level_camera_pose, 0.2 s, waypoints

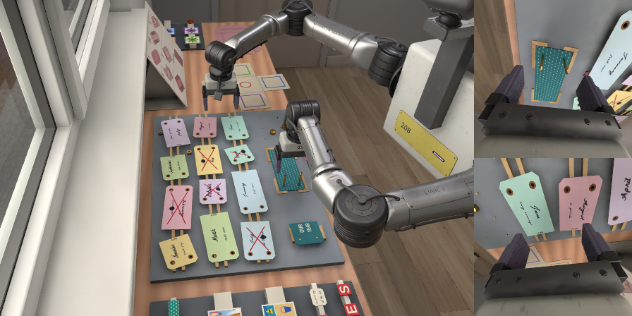R -29 780 1142, 0 100 0, -99 0 -13, 88. L 187 795 872, 0 100 0, -99 0 -13, 88. Base. Camera 894, 2 66 75, 100 -3 0
R493695536500600500401500487088 L547699468500600500401500487088 B500500500

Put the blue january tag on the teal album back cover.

L546699468
